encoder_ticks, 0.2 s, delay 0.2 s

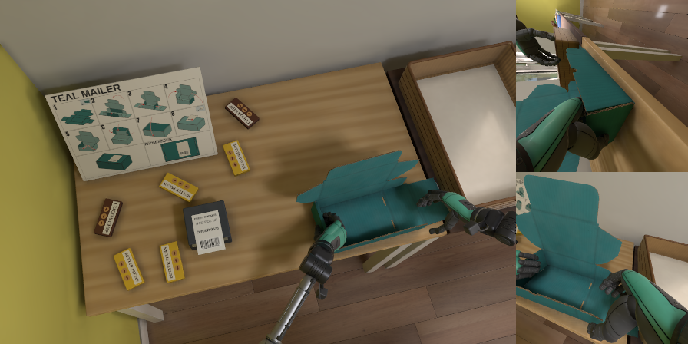R joints 73 42 -67 98 65 -53 52, 577 -36 919, -9 46 -89, 98 19 -1, 62, tips 14 8 124, 21 86 126, 4 85 125, -13 86 122, -27 88 109. L joints 40 59 -43 107 55 -41 -53, 583 245 842, 65 27 -71, -26 96 13, 4, tips 14 -38 122, 19 -57 124, 4 -58 123, -12 -58 120, -27 -59 109. Torso joints 225. Base. Camera 252 442 2121, 37 -2 -93, -5 -100 0
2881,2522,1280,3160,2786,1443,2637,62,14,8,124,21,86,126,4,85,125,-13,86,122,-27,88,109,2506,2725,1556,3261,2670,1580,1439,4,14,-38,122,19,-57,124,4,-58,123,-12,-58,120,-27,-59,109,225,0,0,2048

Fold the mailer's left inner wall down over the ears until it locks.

2817,2520,1252,3265,2616,1437,2815,63,15,8,124,21,86,126,4,86,125,-13,86,122,-27,88,109,2438,2864,1570,3327,2785,1664,1372,0,20,-64,111,19,-40,117,5,-53,122,-12,-57,120,-27,-57,109,225,0,0,2047
